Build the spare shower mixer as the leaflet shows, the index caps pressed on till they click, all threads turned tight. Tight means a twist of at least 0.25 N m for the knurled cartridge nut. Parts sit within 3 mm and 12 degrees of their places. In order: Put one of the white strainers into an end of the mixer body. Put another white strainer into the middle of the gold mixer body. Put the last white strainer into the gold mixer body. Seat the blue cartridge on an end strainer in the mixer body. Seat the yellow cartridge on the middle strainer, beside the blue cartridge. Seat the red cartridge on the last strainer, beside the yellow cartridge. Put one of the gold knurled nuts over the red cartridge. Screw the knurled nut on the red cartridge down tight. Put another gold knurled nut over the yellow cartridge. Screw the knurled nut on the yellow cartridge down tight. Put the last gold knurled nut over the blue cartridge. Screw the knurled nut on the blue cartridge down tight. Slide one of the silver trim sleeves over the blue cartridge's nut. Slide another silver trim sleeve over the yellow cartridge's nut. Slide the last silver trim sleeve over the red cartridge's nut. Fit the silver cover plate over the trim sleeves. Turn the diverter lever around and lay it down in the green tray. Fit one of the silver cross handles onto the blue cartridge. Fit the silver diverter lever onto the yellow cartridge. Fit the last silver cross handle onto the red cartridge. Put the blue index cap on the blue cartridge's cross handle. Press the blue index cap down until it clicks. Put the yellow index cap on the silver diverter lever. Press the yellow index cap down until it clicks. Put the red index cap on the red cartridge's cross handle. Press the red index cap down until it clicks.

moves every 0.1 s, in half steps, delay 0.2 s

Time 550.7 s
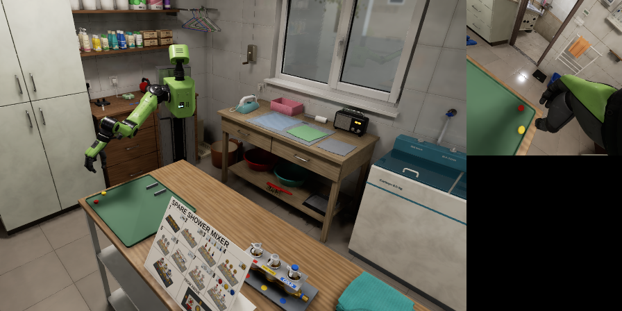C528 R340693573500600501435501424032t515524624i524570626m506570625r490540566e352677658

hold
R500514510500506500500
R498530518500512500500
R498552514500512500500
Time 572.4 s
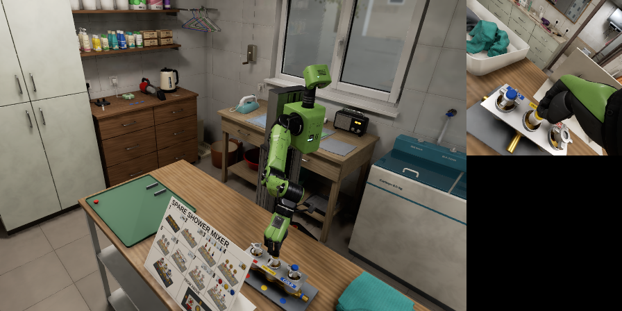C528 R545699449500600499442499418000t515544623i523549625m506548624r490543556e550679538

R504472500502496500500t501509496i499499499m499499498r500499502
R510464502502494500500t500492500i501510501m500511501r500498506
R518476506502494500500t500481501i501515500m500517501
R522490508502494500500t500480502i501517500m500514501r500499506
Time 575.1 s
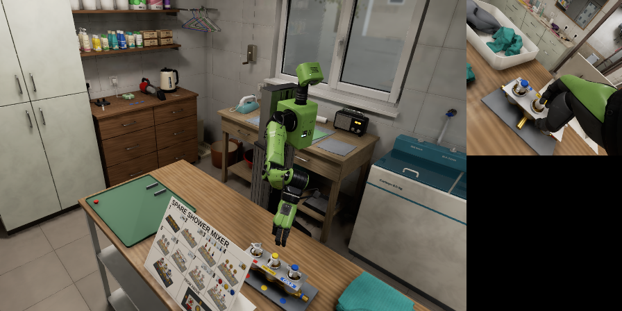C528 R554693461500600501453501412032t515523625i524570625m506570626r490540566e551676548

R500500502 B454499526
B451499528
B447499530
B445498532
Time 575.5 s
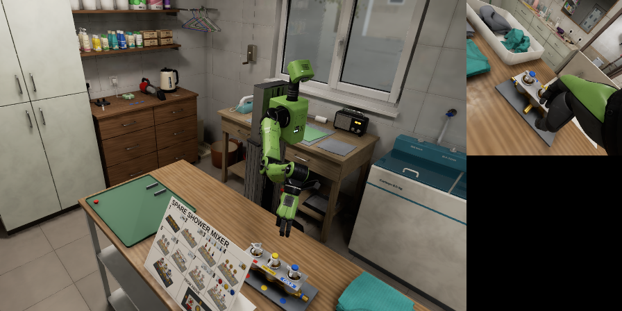C528 R558693474500600501459501409032t515523625i524570625m506570626r490540566e549676560

R500498500 B442498534
B439498534
B437498535
B435498537
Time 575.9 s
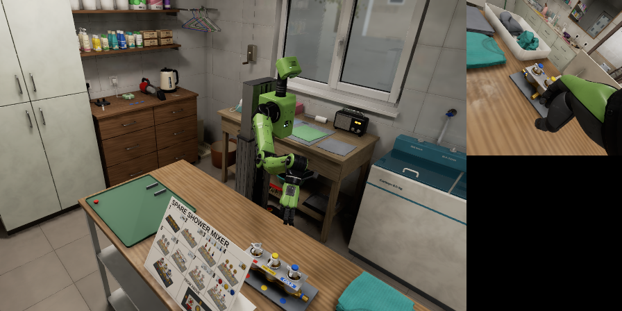C528 R563693492500600501468501405032t515523625i524570625m506570626r490540566e546676576

B433498538
B431497539
B429497541
B428497540
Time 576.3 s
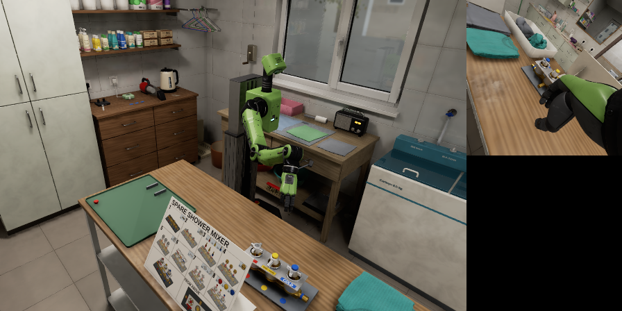C528 R565693512500600501479501402032t515523625i524570625m506570626r490540566e539676595

B427497541
B426497542
R502500500 B425497542
B425497542
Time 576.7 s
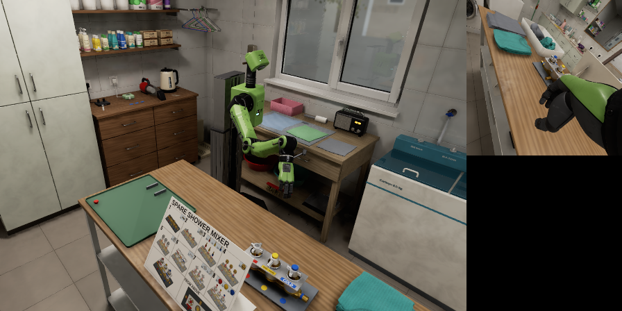C528 R566693536500600501491501400032t515523625i524570625m506570626r490540566e529676614

B424497543
B423497544
B424497543
B425497543
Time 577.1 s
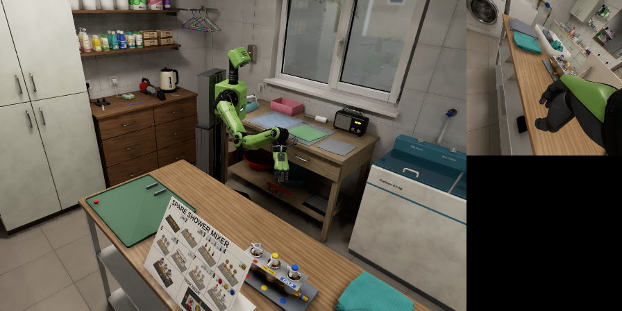C528 R563693560500600501504501400032t515523625i524570625m506570626r490540566e516676633

B425496543
B425496542
B427497540
B428497538
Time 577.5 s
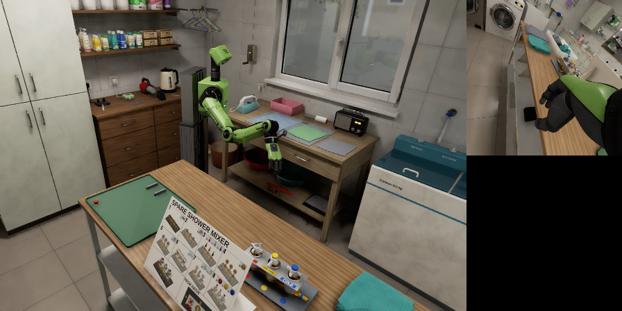C528 R558693585499600501518501402032t515523625i524570625m506570626r490540566e502676650

R502502498500500500500 B429497540
B431497539
B433497538
R500500500 B435497536
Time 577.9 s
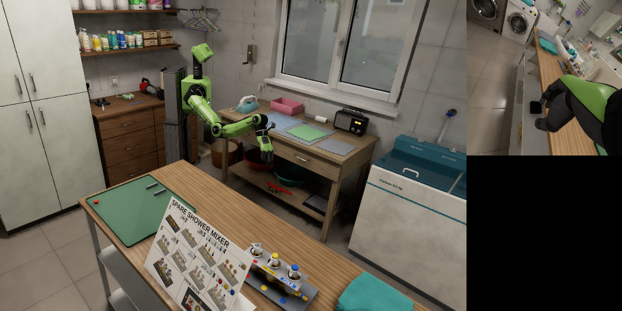C528 R548693606500600501530501405032t515523625i524570625m506570626r490540566e485676665

B437497534
B439498533
B441498531
B445498530
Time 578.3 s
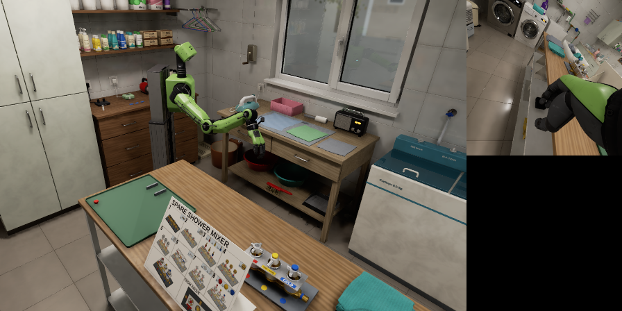C528 R539693625499600501541501409032t515523625i524570625m506570626r490540566e469676676

B448498529
R502500500 B451498526
B454499523
B457499521
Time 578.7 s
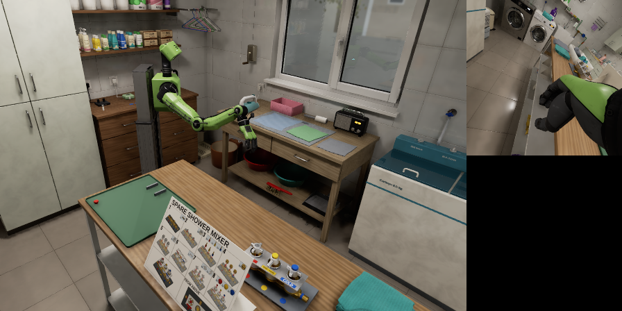C528 R528693640499600501550501413032t515523625i524570625m506570626r490540566e454676684

B461499520
B465499519
R502502500 B468499516
B471500513
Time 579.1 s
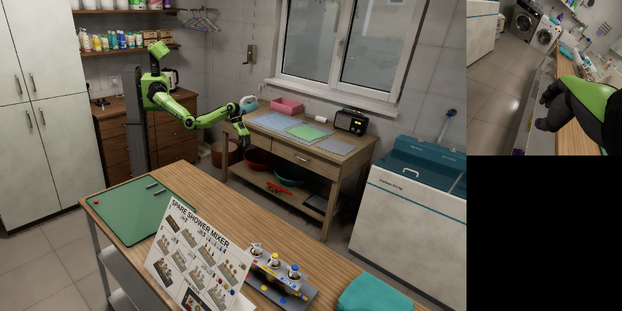C528 R519693651499600501556501417032t515523625i524570625m506570626r490540566e441676689

B476500510
R500500498 B480500509
B484500509
B488500507
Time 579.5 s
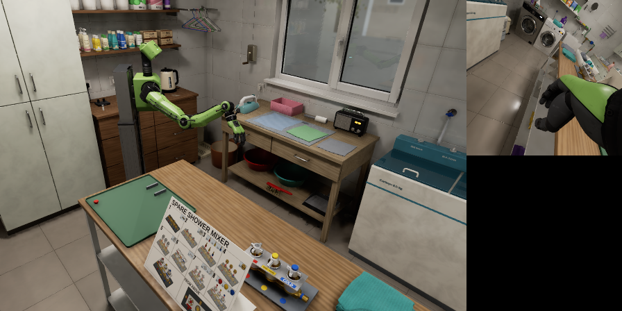C528 R512693657499600501560501420032t515523625i524570625m506570626r490540566e433676691

B492500506
B496500504
B499500499
B500500490
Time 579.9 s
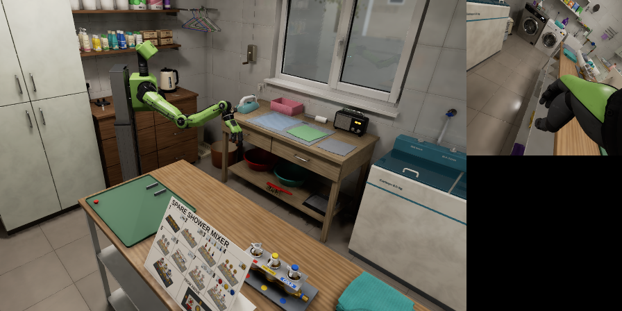C528 R509693659499600501561501421032t515523625i524570625m506570626r490540566e429676692

B500500477
R496498498 B500500463
R496498496 B500500451
B500500442
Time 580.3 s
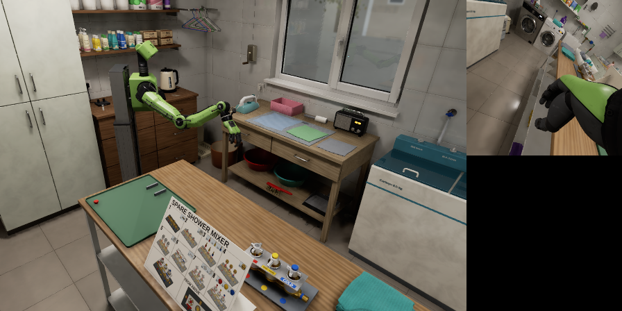C528 R505693654499600501559501419032t515523625i524570625m506570626r490540566e426676689

R500500498 B500500434
R500500498500500500500 B500500428
R498498498 B500500424
R498498500 B500500423
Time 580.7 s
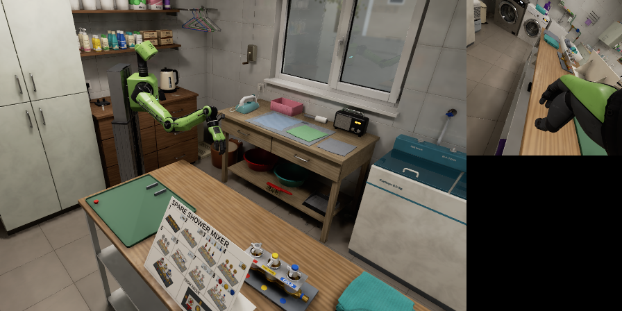C528 R482693627499600501544501410032t515523625i524570625m506570626r490540566e410676675

B499500424
B499500427
B500500432
B500500438
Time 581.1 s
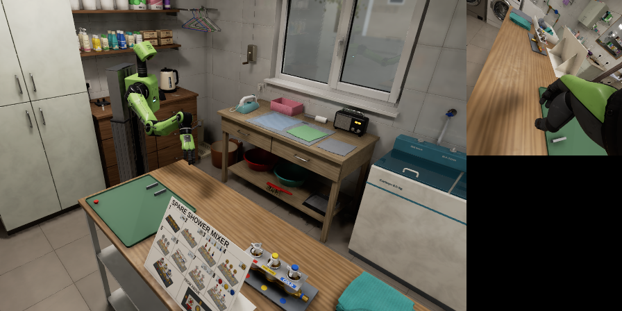C528 R445693597499600501522501403032t515523625i524570625m506570626r490540566e386676660

B500500447
R502500502 B500500458
B500500469
B499500482
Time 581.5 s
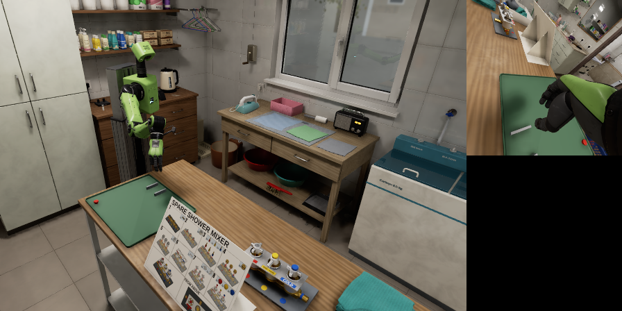C528 R410693579499600501504501400032t515523625i524570625m506570626r490540566e364676653

R502500502 B500500491
R504500504 B503500487
B508499473
R498502498 B514499456
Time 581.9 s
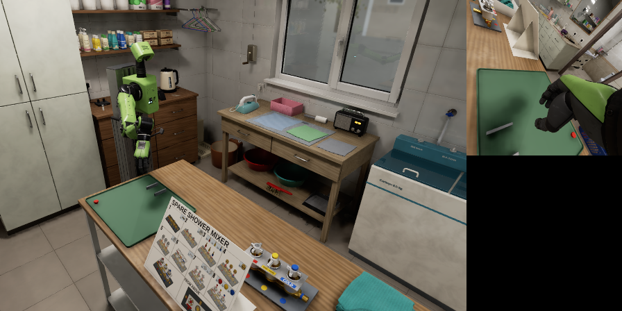C528 R398693575500600501497501400032t515523625i524570625m506570626r490540566e357676652

B518499445
R498500496 B519499438
B520499435
B519499438
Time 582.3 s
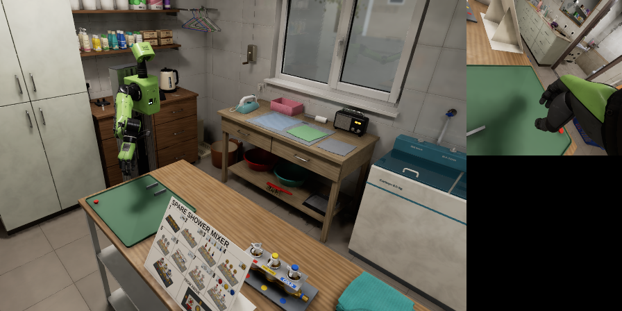C528 R377693566500600501485501401032t515523625i524570625m506570626r490540566e346676647

B516499447
B511499461
B507499478
R502498504
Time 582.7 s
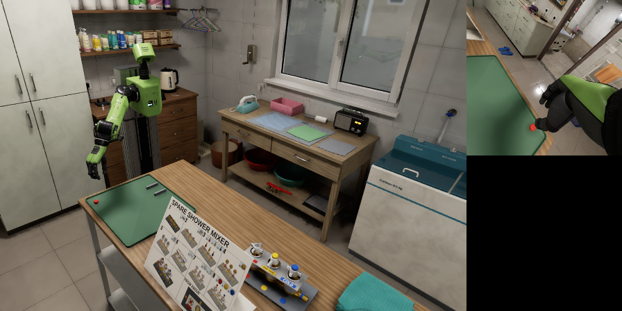C528 R345693557500600501467501406032t515523625i524570625m506570626r490540566e329676643

R504498504
hold
R500500500
hold
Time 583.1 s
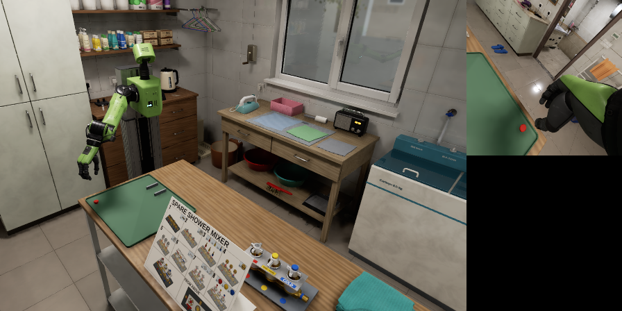C528 R339693556500600501464501407032t515523625i524570625m506570626r490540566e326676642

hold
hold
R490512506500506500500 B500500500
R482530512500514500500
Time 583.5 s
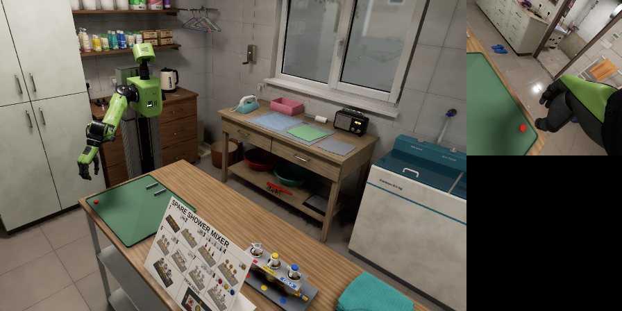C528 R339693556500600501464501407032t515523625i524570625m506570626r490540566e326676642

R486552510500512500500
R496570504500508500500
R502586500500504500500
R502592500500504500500
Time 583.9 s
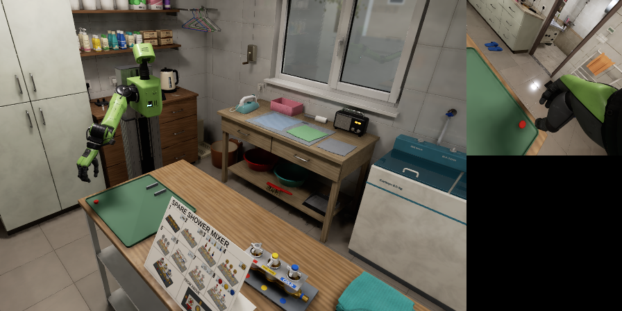C528 R337699558500600501457501410032t515523625i524570625m506570626r490540566e324680644

R500590502498502500500
R500582502
R500568500500498500500
R502552500500496500500
